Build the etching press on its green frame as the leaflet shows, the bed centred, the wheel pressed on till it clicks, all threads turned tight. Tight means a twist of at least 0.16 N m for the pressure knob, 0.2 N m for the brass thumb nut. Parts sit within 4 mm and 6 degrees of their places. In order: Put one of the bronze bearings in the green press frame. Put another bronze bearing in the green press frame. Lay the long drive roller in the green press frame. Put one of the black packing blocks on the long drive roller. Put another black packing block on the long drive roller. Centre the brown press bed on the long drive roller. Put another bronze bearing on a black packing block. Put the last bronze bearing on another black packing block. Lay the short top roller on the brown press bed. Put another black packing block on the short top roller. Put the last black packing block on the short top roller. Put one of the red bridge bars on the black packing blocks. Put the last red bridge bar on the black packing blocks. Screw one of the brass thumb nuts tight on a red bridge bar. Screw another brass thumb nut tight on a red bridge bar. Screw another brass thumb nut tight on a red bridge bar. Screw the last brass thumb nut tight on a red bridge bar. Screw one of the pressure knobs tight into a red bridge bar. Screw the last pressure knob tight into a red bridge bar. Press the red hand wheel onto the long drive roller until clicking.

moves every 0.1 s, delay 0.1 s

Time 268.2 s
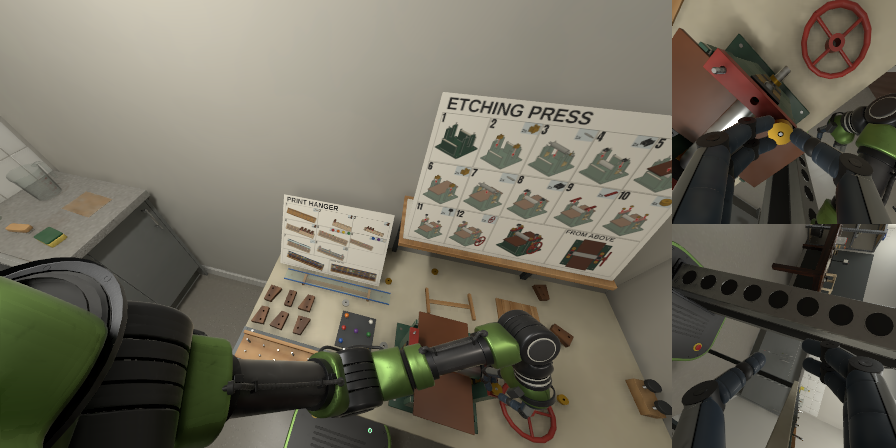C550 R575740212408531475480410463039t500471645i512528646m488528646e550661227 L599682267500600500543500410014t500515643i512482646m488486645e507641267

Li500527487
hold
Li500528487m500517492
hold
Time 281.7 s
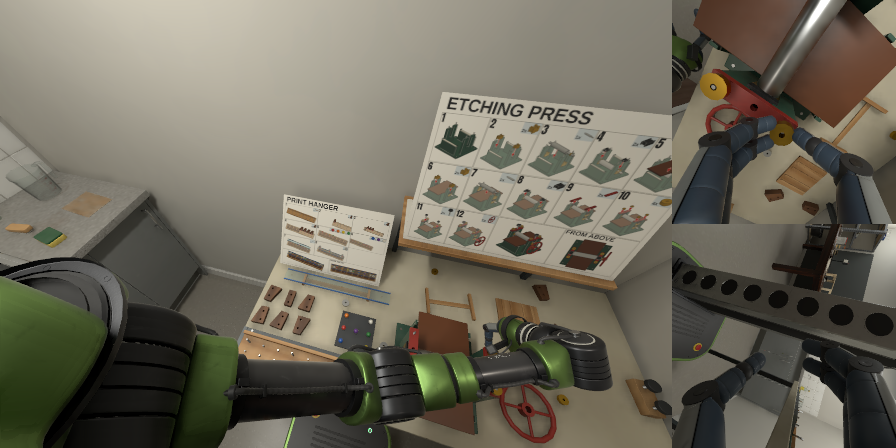C550 R575740212408531475480409463039t500471645i512528646m488528646e550661227 L604681289501600498474502596017t500517644i512484646m488483646e522627263

L499502499500514500500
L499501499500524499500
L499501499500531499500
L499501499500534500500
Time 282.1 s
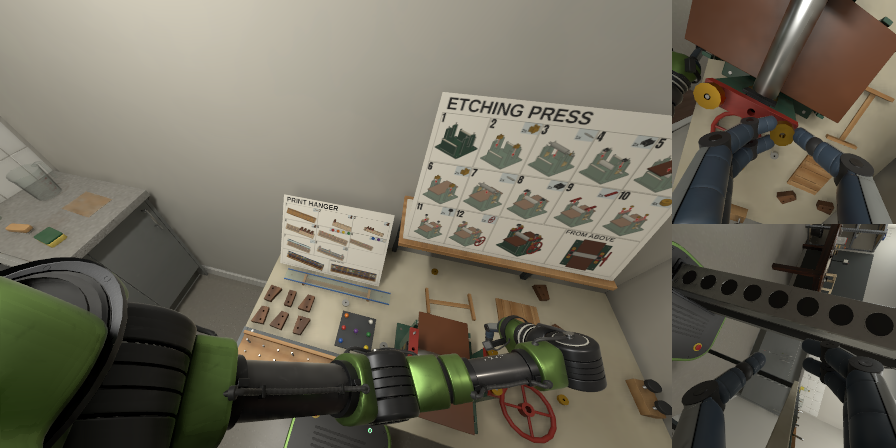C550 R575740212408531475480409463039t500471645i512528646m488528646e550661227 L604681289501600498490503599017t500518644i512484646m488484645e520629263

L499501499500533500500
L499501499500524500500
hold
hold
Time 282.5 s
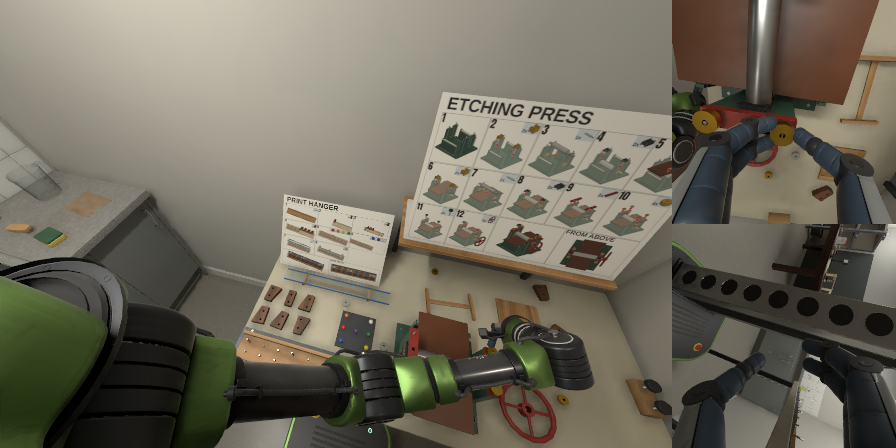C550 R575740212408531475480409463039t500471645i512528646m488528646e550661227 L605681289500600497523503597017t500518644i512484646m488483645e515634263

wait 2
L499501499500501500500t500491497i500507497m500508497
L499501498t500497499i500502499m500503499
L498500494502501500500t500501500i500499500m500499500
L498499488503500500500t500502500i500498500m500498500
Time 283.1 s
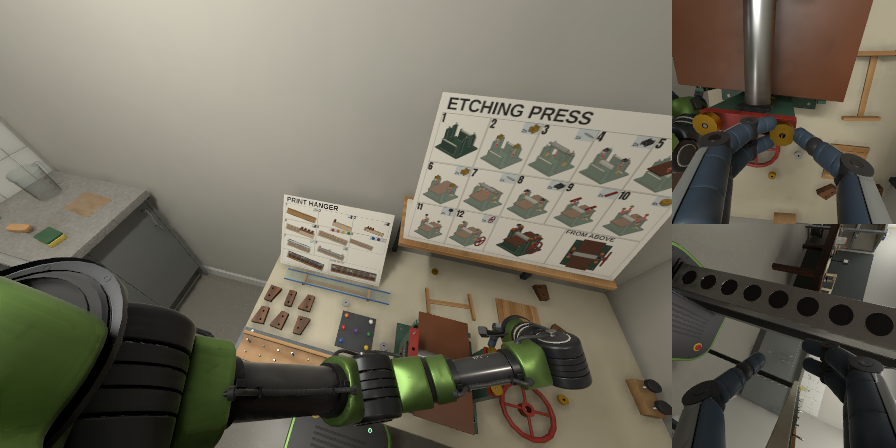C550 R575740212408531475480409463039t500471645i512528646m488528646e550661227 L605681289500600497526503597018t500518644i512484645m488483646e515635263

L507499480t500503500i500497500m500497500
L518499477t500502499i500495500m500495500
L527499497t500501500i500494501m500495501
L526499520i500495501m500496501
